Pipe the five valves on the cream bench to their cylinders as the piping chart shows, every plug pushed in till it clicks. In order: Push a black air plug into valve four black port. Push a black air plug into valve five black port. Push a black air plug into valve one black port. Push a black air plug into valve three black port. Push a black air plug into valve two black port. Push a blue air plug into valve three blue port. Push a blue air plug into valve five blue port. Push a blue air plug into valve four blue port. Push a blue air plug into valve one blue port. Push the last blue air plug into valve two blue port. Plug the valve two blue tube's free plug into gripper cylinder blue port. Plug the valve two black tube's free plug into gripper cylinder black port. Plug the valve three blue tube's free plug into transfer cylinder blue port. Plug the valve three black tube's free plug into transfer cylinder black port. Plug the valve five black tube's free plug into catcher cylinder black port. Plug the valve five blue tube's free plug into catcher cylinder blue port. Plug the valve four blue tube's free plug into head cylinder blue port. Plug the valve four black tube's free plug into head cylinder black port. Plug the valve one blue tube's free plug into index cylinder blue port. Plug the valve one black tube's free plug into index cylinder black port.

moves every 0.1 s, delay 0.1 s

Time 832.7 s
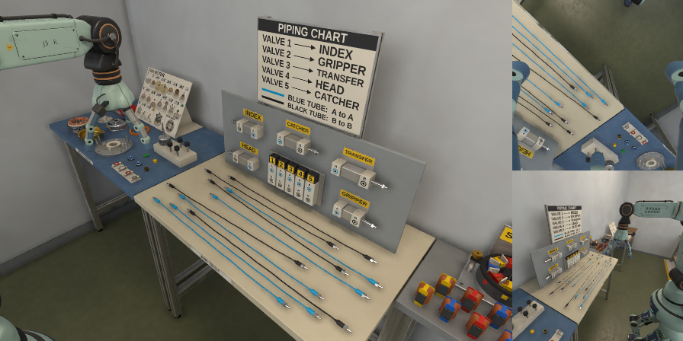C532 R413591440500600499411500545142t500418647i571541647m429541647e373530363

hold
B503498497
B512494491
B524487482
B535481473
B544475466
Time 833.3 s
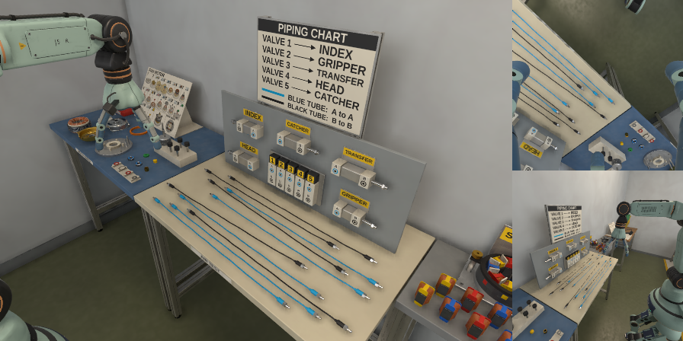C532 R422590442500600499413500549142t500418647i571541647m429541647e378530366

B550471461
B554469458
B555469457
B553470459
B548472462
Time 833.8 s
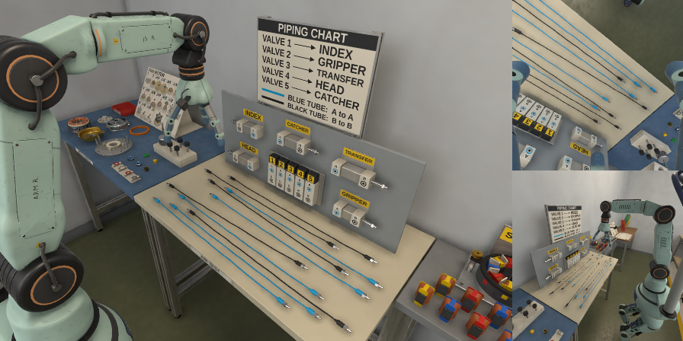C532 R464591449499600499421500561142t500418647i571541647m429541647e407530380

B541476467
B533481474
B522488482
B511495491
hold
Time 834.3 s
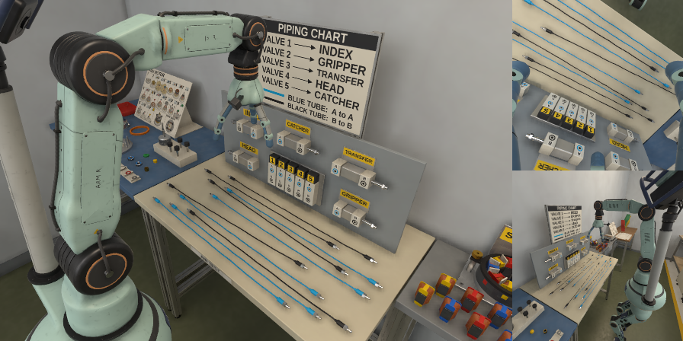C532 R493591450499600499428500569142t500418647i571541647m429541647e431530387

hold
hold
hold
hold
hold
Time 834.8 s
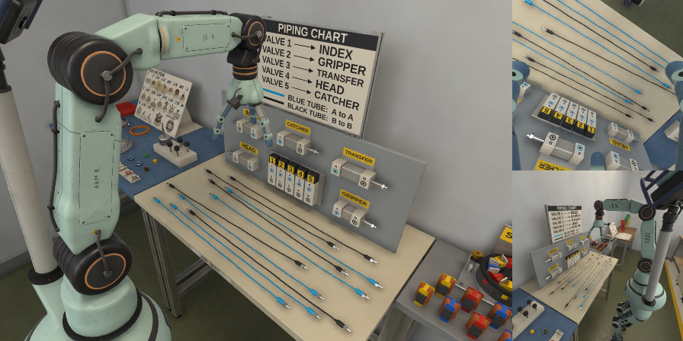C532 R492591450499600499428500569142t500418647i571541647m429541647e431530387

hold
hold
hold
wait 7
R503504497t500508500i493496500m507496500
R505508493t500512500i490494500m510494500
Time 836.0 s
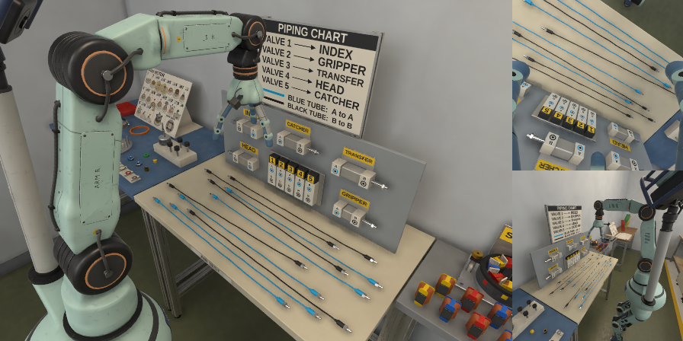C532 R492591450499600499428500569142t500418647i571541647m429541647e432530388

R507512490499500499500t500511500i490495500m510495500
R509514489498500498500t500508499i491495499m509495499
R511516487498500498500t500506500i491495500m509495500
R512519485497500497500t500505500i491494500m509494500
R513521483497500496500t500506500i490494500m510494500
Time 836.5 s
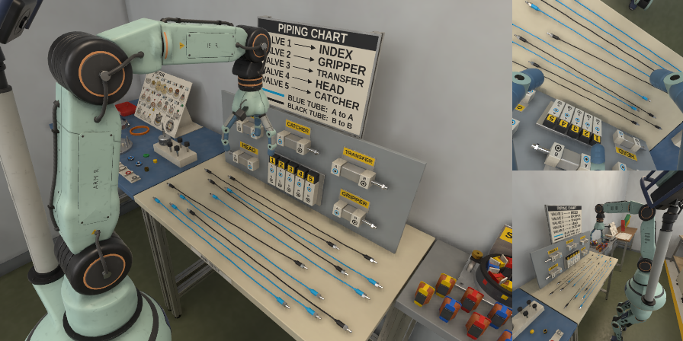C532 R496597445501600497428503569115t500433647i556532647m444532647e432530387

R513522483497500496500t500507500i490494500m510494500
R514523482496501496500t500508500i490494500m510494500
R515523482496500496500t500508500i490494498m510494498
R515522482497500496500t500508500i490494495m510494495
R514522482497500496500t500508500i490494491m510494491
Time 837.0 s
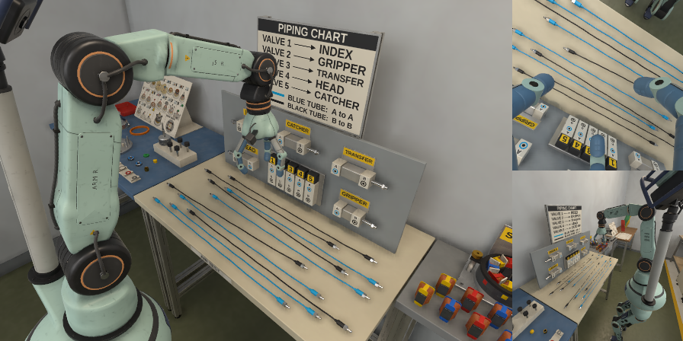C532 R504609435508599491428512569085t500444647i541524646m459524646e433530386

R513522483496500496500t500509500i489494488m511494488
R514522483496500496500t500511495i490494491m510495491
R514523482497500496500t500512491i491495494m509495494
R514522482497500496500t500512488i491495498m509495498
R514522482496501496500t500512490i495497499m505497499
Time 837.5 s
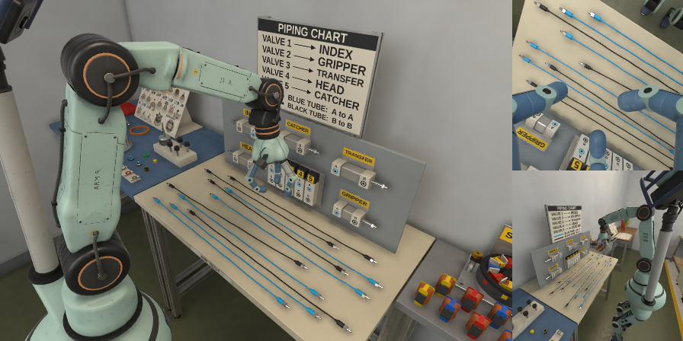C532 R512622425514598485429520568050t500460642i525514633m475515633e435531387

R514522482496501496500t500509494i496498500m504497500
R514523482496500496500t500507498i497498500m503498500
R514522481497500496500t500505500
R514522481497500496500t500505500
R514521481496500496500t500506500
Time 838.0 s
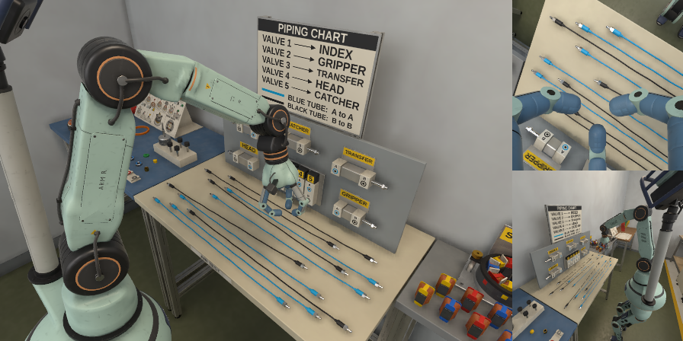C532 R520634415520596479431529567029t500474633i518510633m482510633e440532389

R515521481496500496500t500503499i498499499m502499499
R514521482497500496500t500505497i493496496m507496496
R515521481497500496500t500501499i498499499m502499499
R515521481496500496500t500500501i502501501m498501501
R515521481496500496500t500499502
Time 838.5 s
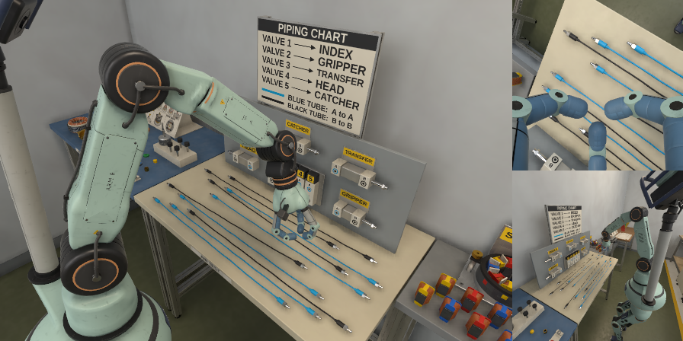C532 R528645405527593473434538565018t500481631i514508630m486508630e448535391

R514521481497500496500
R514521481497500496500i501501501m499501501
R515521481496500496500
R515521481496501496500
R514522481496501496500
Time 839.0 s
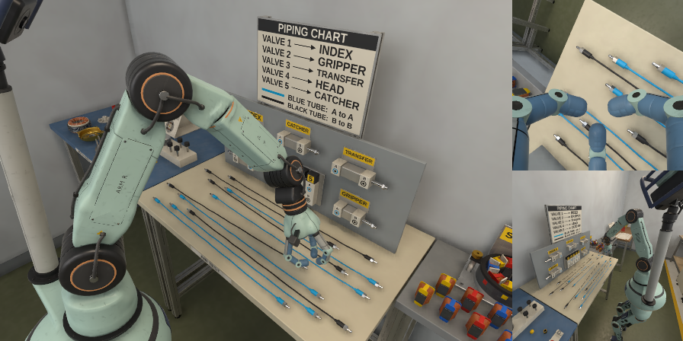C532 R536657394533589467436546562024t500480633i517510633m483510633e457540393

R514522482497500496500
R514523482497500496500
R513524484497500496500
R512524486497500496500
R509522489497500497500
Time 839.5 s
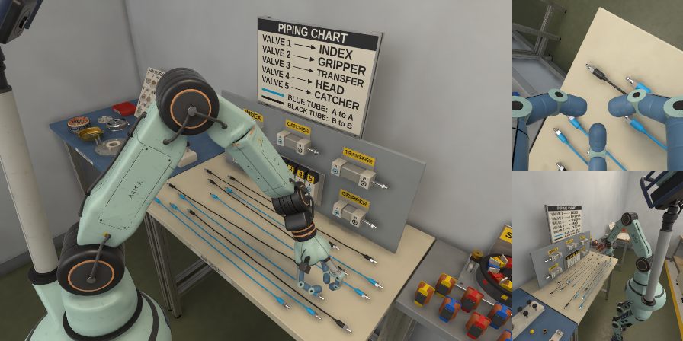C532 R544669384538584462440554559025t500480633i517510633m483510633e468547394

R506520493
R503512497
R501504499
hold
hold
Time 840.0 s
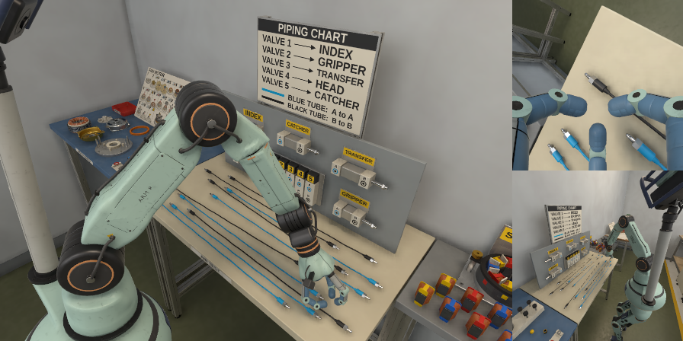C532 R547677381540582460442557558025t500480633i517510633m483510633e475553395

R507512494499499499500
R513523488499498499500
R515525487
R512520490
R508516492
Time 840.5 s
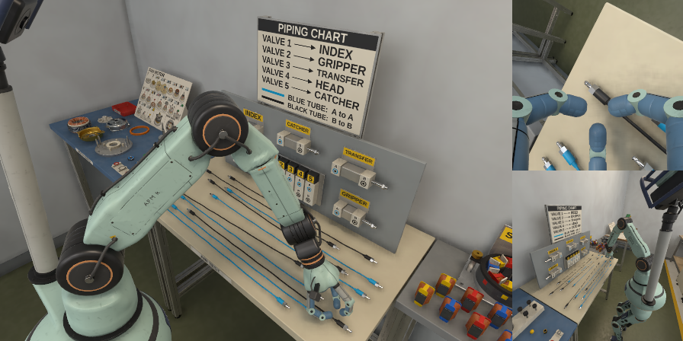C532 R551685377541582460441558557025t500480633i517510633m483510633e481558394

R505512494
R503510497
R502508499t500505500i496497500m504497500
R500506500
R500505500t500505500i495499500m504498500
